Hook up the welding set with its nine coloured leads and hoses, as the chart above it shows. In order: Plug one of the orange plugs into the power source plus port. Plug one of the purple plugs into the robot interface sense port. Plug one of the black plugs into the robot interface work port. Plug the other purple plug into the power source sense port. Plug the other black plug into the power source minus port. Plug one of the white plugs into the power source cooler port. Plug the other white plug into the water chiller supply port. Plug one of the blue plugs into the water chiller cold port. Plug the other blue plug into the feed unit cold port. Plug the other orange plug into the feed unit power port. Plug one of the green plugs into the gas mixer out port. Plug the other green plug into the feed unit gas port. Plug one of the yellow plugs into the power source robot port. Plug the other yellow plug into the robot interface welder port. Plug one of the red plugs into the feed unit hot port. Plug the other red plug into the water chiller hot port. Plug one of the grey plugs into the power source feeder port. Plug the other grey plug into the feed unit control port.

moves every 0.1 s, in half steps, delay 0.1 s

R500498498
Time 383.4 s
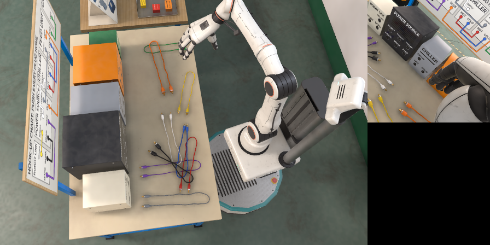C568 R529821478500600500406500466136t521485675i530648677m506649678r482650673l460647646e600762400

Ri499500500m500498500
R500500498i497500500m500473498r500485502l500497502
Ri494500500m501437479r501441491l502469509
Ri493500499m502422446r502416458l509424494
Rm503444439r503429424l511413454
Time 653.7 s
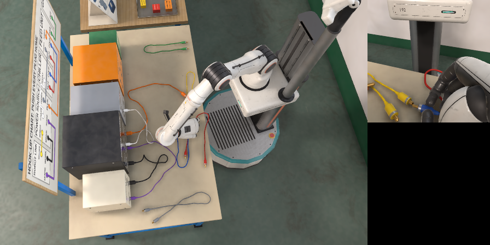C568 R516921427494585552599500512000t524551655i526580657m509562598r486557588l470557579e546795429

R500474502m500500496r500501496l500501497
R502466502
R502460502m500501496r499501496l500501497
R502466502
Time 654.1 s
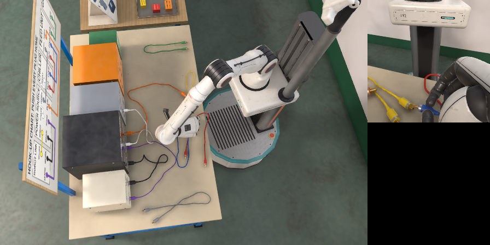C568 R516916427494585552599500512000t524551655i526580657m509562593r486558583l470558575e547792430

Rt501508496i501492496m500501497r499502498
Ri501493496m500502498r500502499l500501499
Rr500502499
Rr500502499
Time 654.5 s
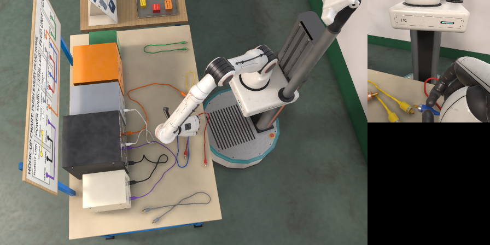C568 R516912427494585552599500512000t524551655i526580657m509563589r486559580l469559573e548789431

R497490504500506500500t502509496i502492496
R493476505500516500500
R487468506500530500500
R482466509498546500500t501510495i501490495
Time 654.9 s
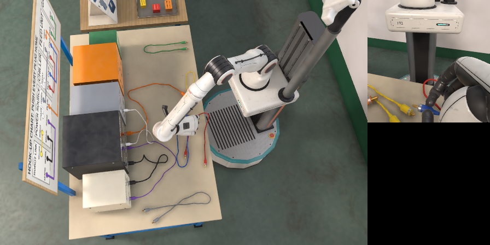C568 R516908427498585552600500504000t525551655i527580657m509564589r486561579l469560572e547789432

R475466511498556500500t501512494i501489494
R473468513500560500500t502514493i502487493
R473472515500560500500t502516491i503485491
R475474515500560500500t503518490i504483490
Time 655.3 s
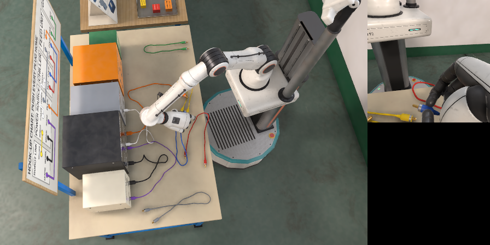C568 R511902429519586548593500463000t524551655i526580657m509564589r486561579l469560572e542788442

R472474517500560500500t503520489i504481489
R473476515500558502500
R473478515500558502500t503520490i498480488
R474480517498558502500
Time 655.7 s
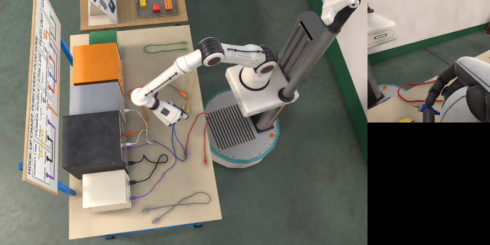C568 R506896431537586535568501427000t523552654i526580658m509564589r486561579l469560572e538786454

R474482519498560502500
R474482519500560502500
R474484517500558502500
R474486517500558502500
